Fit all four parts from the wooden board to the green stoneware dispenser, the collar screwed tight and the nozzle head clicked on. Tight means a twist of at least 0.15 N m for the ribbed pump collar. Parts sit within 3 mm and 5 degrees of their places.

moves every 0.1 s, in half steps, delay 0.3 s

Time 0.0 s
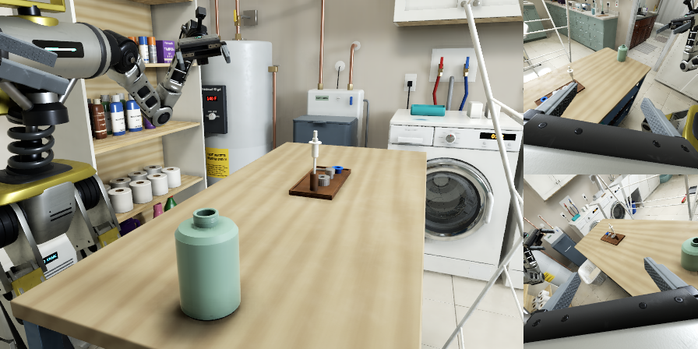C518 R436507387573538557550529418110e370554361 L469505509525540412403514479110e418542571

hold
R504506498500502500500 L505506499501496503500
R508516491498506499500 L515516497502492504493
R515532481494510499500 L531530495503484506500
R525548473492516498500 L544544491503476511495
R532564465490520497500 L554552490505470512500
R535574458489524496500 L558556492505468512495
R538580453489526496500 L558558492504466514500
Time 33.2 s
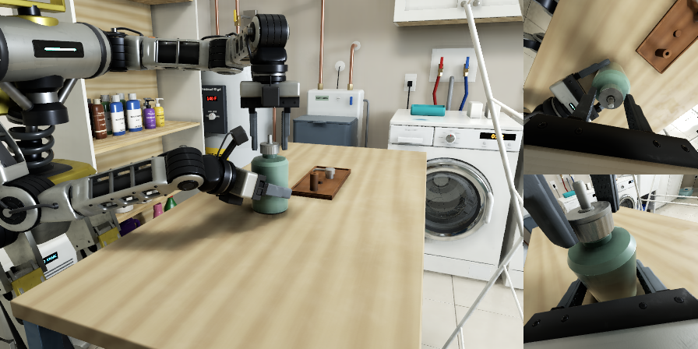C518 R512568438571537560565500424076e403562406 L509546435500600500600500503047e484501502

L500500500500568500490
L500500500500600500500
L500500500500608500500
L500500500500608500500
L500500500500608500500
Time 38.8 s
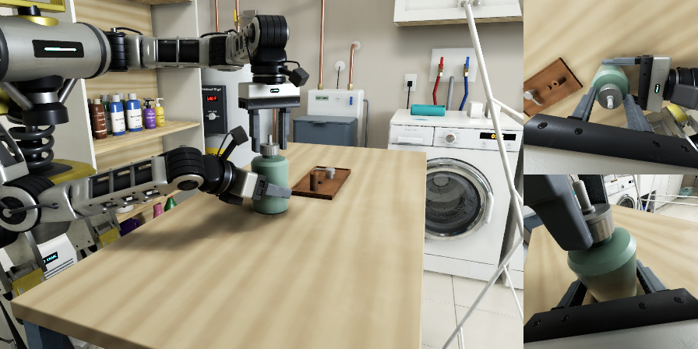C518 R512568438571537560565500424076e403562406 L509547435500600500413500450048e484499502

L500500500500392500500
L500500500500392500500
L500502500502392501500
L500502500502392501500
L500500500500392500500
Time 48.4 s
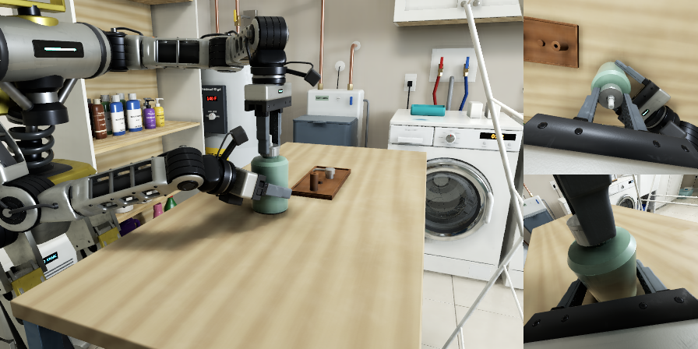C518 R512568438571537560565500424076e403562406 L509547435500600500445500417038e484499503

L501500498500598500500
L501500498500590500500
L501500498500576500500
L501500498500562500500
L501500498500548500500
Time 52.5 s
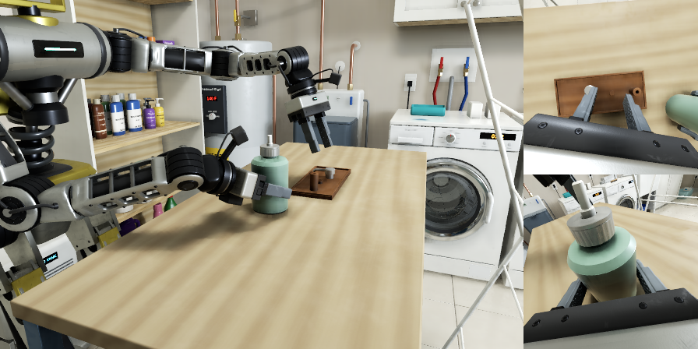C518 R512568438571537560565500424076e402562406 L543556472533592481437506422044e479507539

L511530513495478497500
L503522502497486498500
hold
L500502500
hold
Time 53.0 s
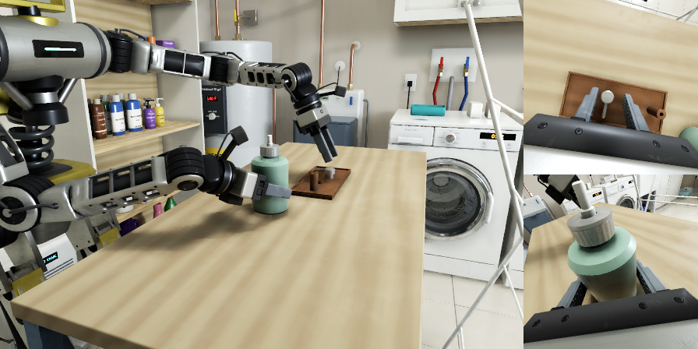C518 R512568438571537560565500424076e402562406 L549564480541590483462500408043e477511542

hold
L500508500500500500503
L499516502500500500497
L499526502
L501532503
L501530503e502502497
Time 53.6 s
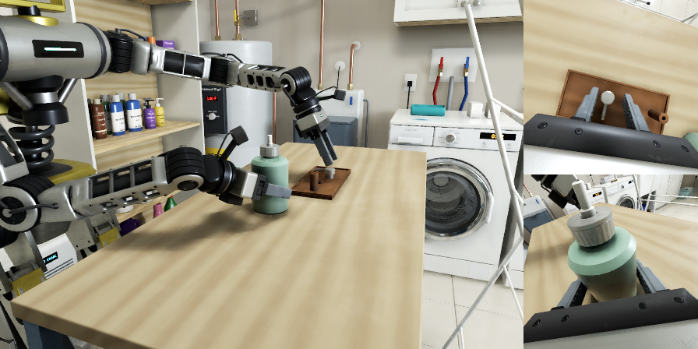C518 R512568438571537560565500424076e403562406 L549566480542589484464500407043e477511542

L499522502
L499510502
hold
hold
L500500500500500500461
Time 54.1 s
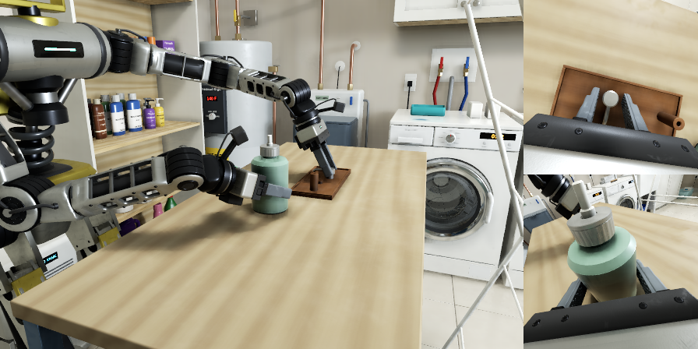C518 R512568438571537560565500424076e403562406 L549573481542589484464500407040e477513541

hold
hold
hold
hold
hold
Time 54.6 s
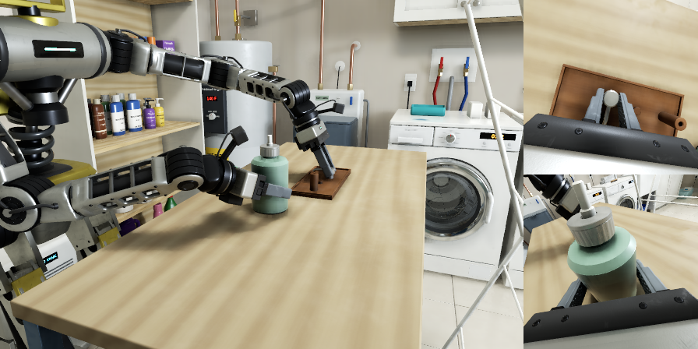C518 R512568438571537560565500424076e403562406 L549573481542589484464500407025e477513541

L501486498500504500500
L501470498500508500500
L499448497500514500500
L498432496500522500500
L489416487500528500500
L479412476499532502500
L466420462499536502500
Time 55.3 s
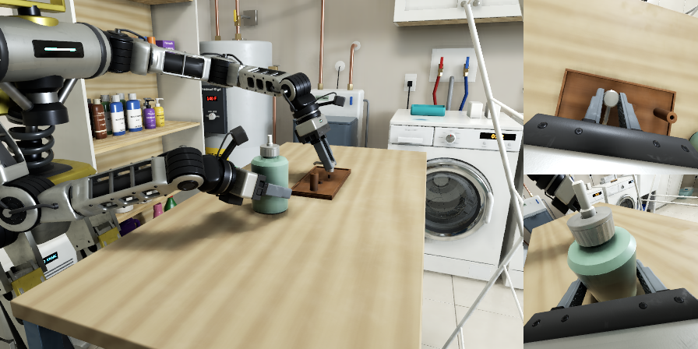C518 R512568438571537560565500424076e403562406 L549567481541589481458500409025e477511543

L453436450500536500500
L440452436500534500500
L432466429500532500500
L430474425500532500500
L428478424499532502500
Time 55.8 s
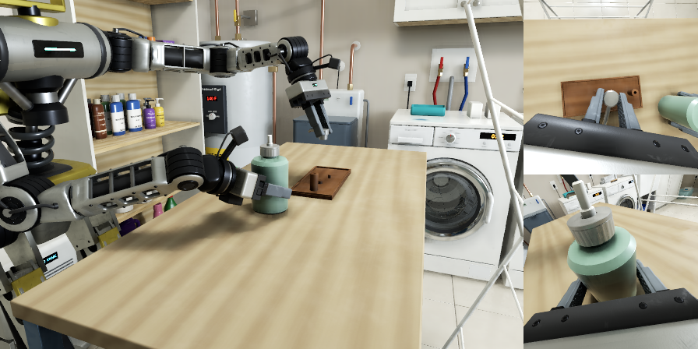C518 R512568438571537560565500424076e403562406 L542545473533589469433500426025e477504544

L428478424499530502500
L429478427500530500500
L436482435500528500500
L444486445500522500500
L459488458500516500500e509490473
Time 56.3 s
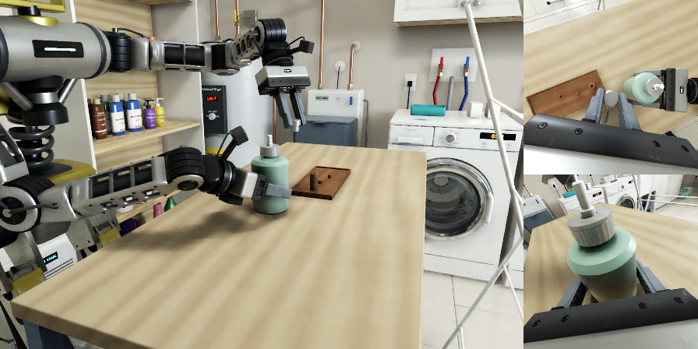C518 R512568438571537560565500424076e403562406 L522538453523589461414500449025e480502539

L475492472499512502500e505490482
L489496487499506502500
hold
hold
hold
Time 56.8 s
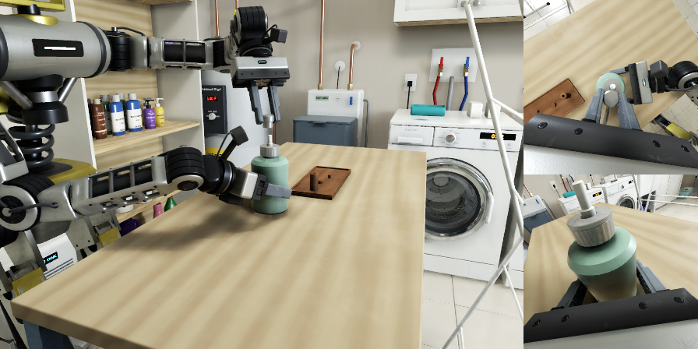C518 R512568438571537560565500424076e402562406 L508534439515589457406500467025e482500531

L503504490
L507508479
L507514479
L506516485
L504514493
L502512497
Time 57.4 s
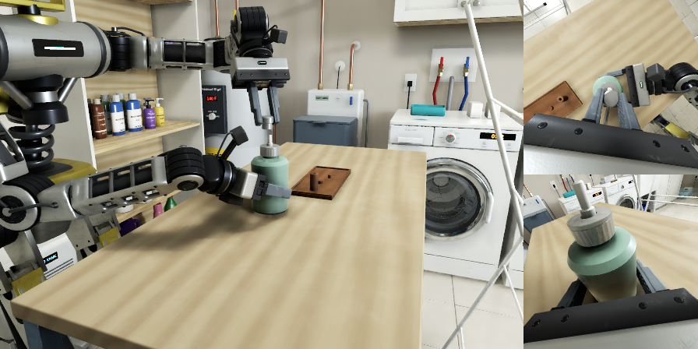C518 R512568438571537560565500424076e402562406 L509534437514589457405499468025e483501528

L501512498
L500514500
L500516500
L500518500
L500522500
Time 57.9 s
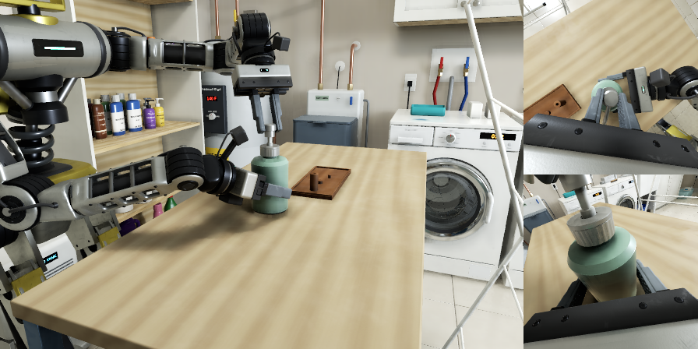C518 R512568438571537560565500424076e402562406 L510538435514589457405499468025e483502527

L500524500
L500520500
hold
hold
L500512500
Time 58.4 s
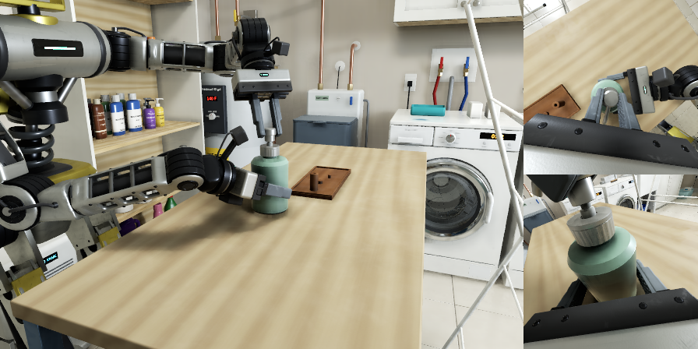C518 R512568438571537560565500424076e402562406 L510540434515589456405500468025e483503527

L500508500
L500502500
L500498500
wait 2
R500498500
hold
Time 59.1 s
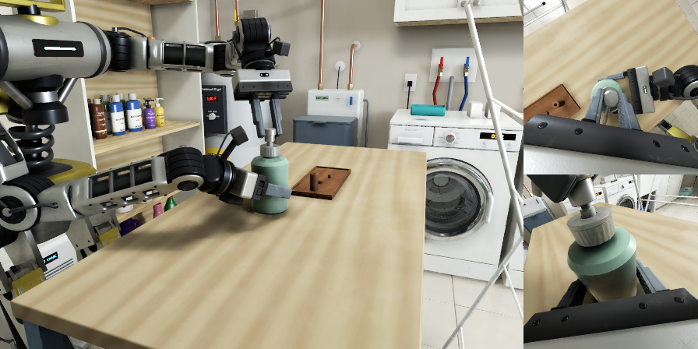C518 R512568438571537560565500424076e402562406 L510540434514589457405499468025e483503527

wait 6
R500500500500500500534 L500498500500500500520
hold
hold
hold
R498502499 L499498502
R491500492 L500486500
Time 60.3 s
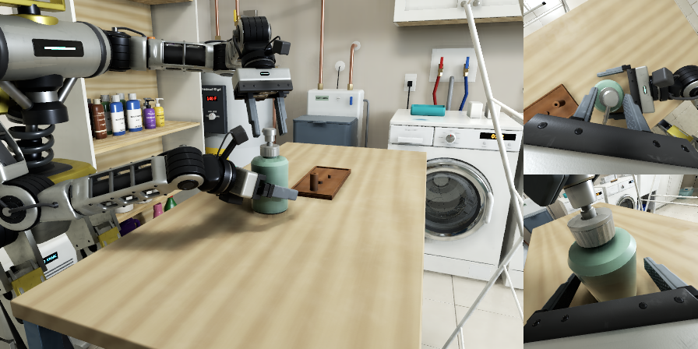C518 R512568438571537560565500424110e402562406 L510539434514589457405499468045e483503526

R481496485 L500468500
R471490474 L499444502
R460482465 L496426511
R448476454 L488418532
R440474447e456514472 L482420552
R439472446 L480432560
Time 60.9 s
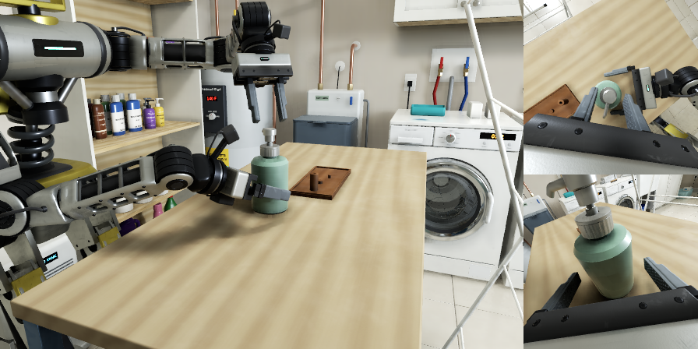C518 R507566433571537560565500424110e399564404 L510530435514589457405499467045e483500526

R439472449 L480446555
R446476453 L485462542
R457480462 L491476527
R469486473 L498490512
R479490484
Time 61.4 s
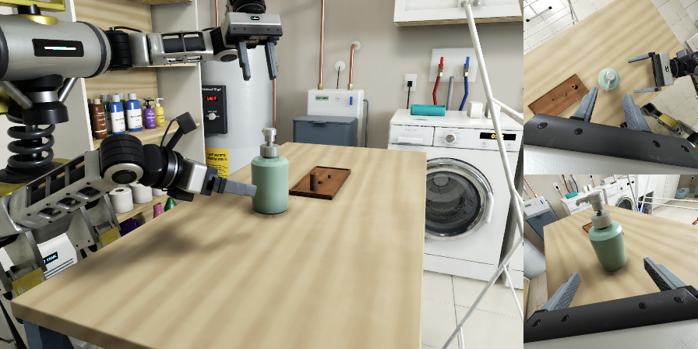C518 R491559420571537560564500424110e387567396 L505511449514589457405500467045e481492535

R491496492 L500502500
hold
hold
R507504504 L502512492506504501504
R515506511e511502513 L505524482513508501500
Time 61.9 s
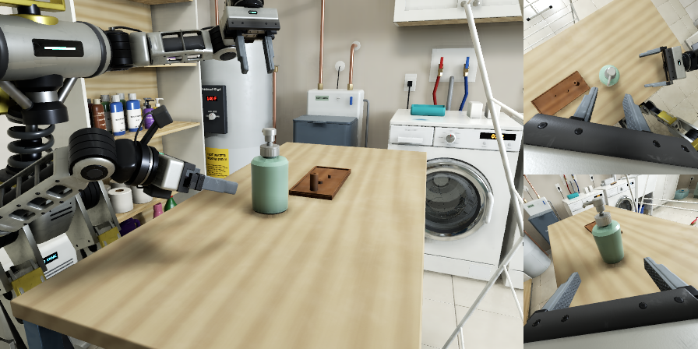C518 R484556414571537560565500424110e381567391 L504509451514589457405499467045e480491538

R521510516e517502519 L509538473521514503500
R526514524500500500497 L512548468528518504500
R532516528500500500507 L514554464529518505500
R538518531 L514554464531518506504
R541522537 L512554468532520504500
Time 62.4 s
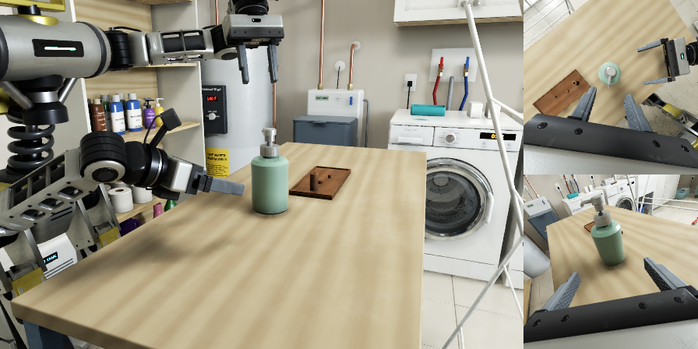C518 R488558417571537560565500424108e384567393 L505516447509594468403501475049e482491531

R544522539498500499497 L511554469530520503500
R544518539 L509556475523514504500
R542516535 L506560481515508502500
R538514534 L504560489507504500500
R537512533500500500497e529490526 L503558495501502498503
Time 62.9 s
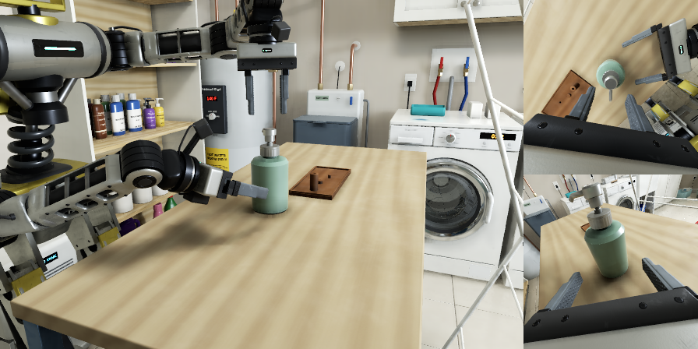C518 R499563427571537560565499424104e391566398 L509531438501600495400501494053e484491509

R531512530500500500507 L501550498
R527508525 L500536500500500500491
R521506519 L501518498
R516504512
R508502507 L500500500
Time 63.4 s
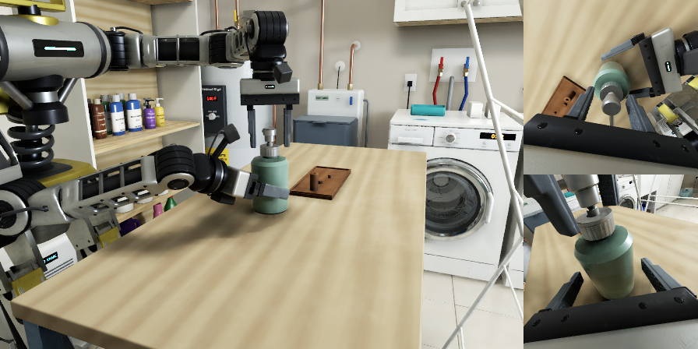C518 R509567436570537560565500424101e400563404 L510546436501600500400501497056e484497503

hold
R500500500
R500500500500500500460 L500500500500500500460
R500500500500500500460 L500500500500500500460
R500500500500500500460 L500500500500500500490
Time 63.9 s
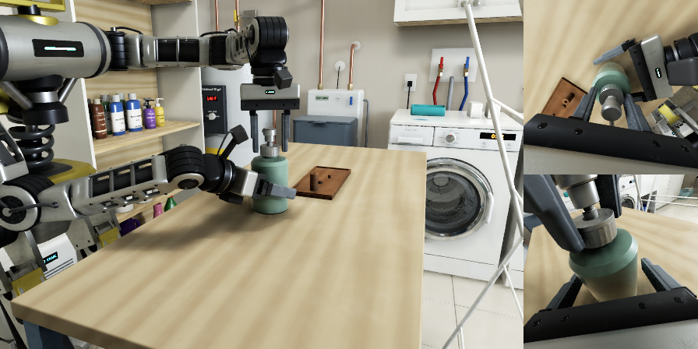C518 R512568438571537560565499424101e403562405 L510547435501600500400501497047e484498503

R500500500500500500460 L502500501500500500490
R500500500500500500490 L502500501500500500490
R500500500500500500490
R500500500500500500490
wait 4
L500500500500508500500
L500500500500516500500
L500500500500522500500
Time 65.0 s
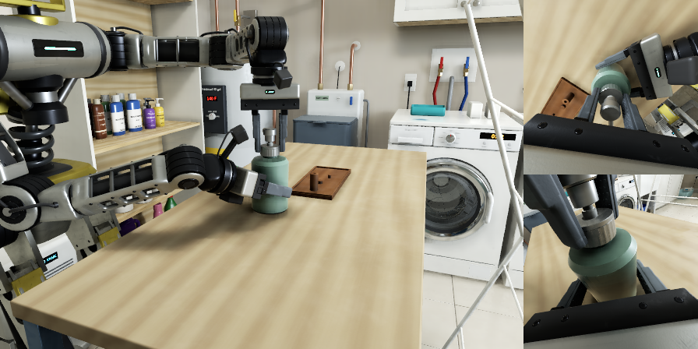C518 R512568438571538560565499424076e403562405 L509547435500600500400500497037e484498503

L500500500500524500500
hold
L501500498500508500500
hold
hold
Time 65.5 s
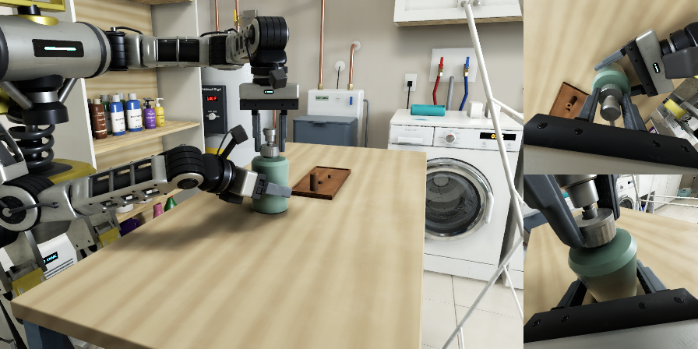C518 R512568438572537559564499423076e402562406 L510547436500600500400500509037e484498503

R498500499500498500534 L500500500498504499516
hold
L500498500
hold
L500498500
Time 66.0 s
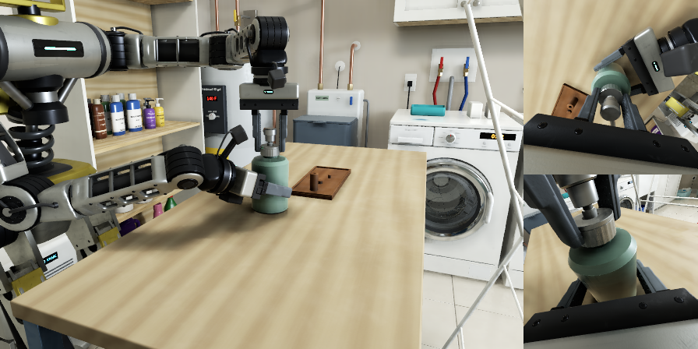C518 R512568438572537559564500423078e402562406 L510547435500600500401500511042e484498503

R492498493 L500490500
R483492486 L500476500
R470486476 L500458500
R462482466 L500444500
R450478455e465514477 L498432503
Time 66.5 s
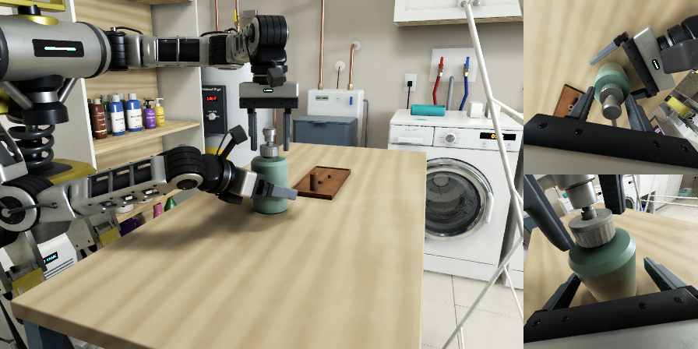C518 R511567437571537560564500424110e402562405 L510546435500600499401501512053e484498503

R441474450e458514473 L496426507500498500500
R438470448e456510468 L494432515488492500500
R439472446e457508466 L492442523477488500500
R445476455e464506470 L489448531472484500500
R455480463500498500500e470502476 L487450531474484501500
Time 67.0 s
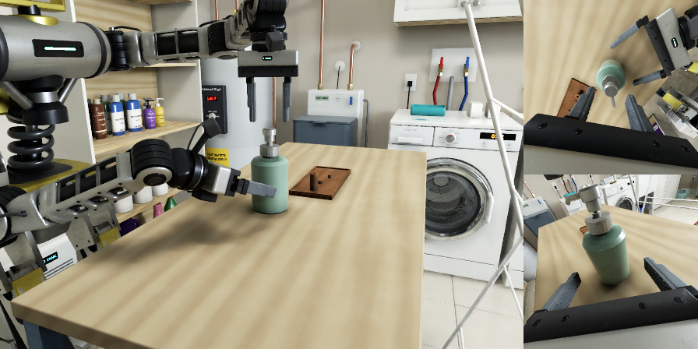C518 R499562427571537560564500423110e393566399 L509530436501600499401501512053e484490503

R468484472 L488450530474484501500
R480490482 L489454528476486502500
R491496492 L492464523481490501500
L497476514487492499500
L499488506
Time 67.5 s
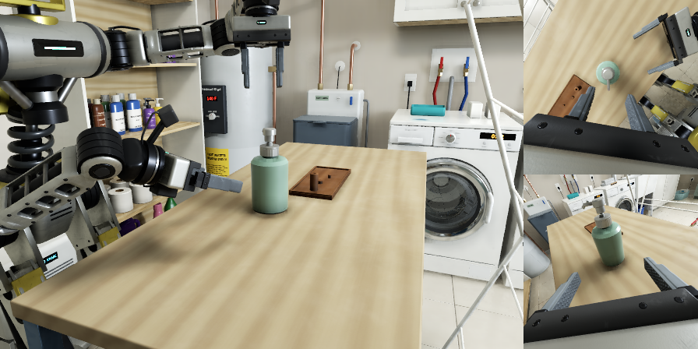C518 R486556416571537560565499424110e383567392 L506515444502597476400502498053e484488521

L499498502
hold
hold
R500500500
hold
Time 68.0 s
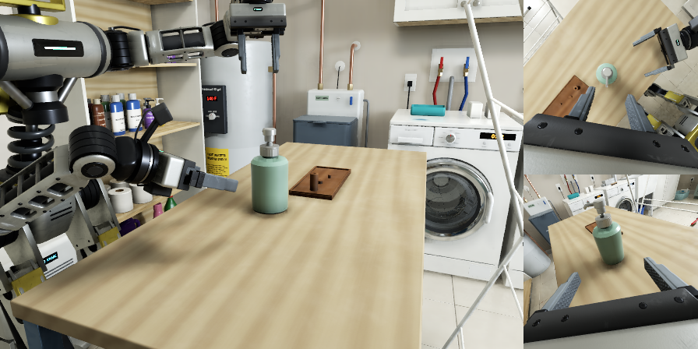C518 R484555415571537560565500424110e382567391 L505509447504594466400501491053e483489528

hold
hold
hold
hold
hold
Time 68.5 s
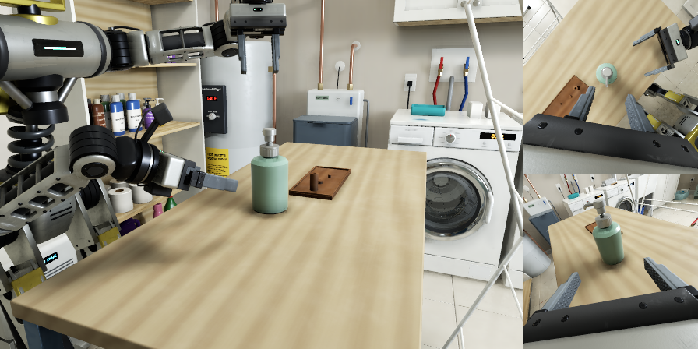C518 R484555415571537560565500424110e382567392 L505510447504594466400501491053e483489528

hold
hold
hold
hold
hold
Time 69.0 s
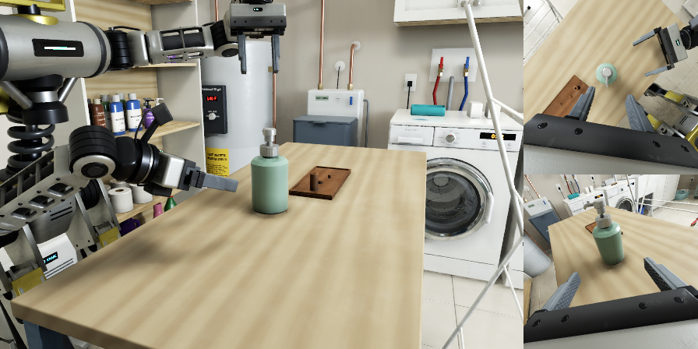C518 R484555415571537560565500424110e382567392 L505510447504594466400501491053e483489528

done
